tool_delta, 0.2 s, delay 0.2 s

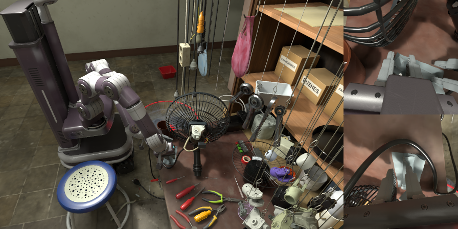R -3 878 720, 31 89 33, -95 31 4, 22. L -6 869 806, 84 54 8, 9 1 -100, 27. Camera 915, 0 64 77, 100 0 0

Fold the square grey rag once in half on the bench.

R497513497500500500479 L488501492499500501486
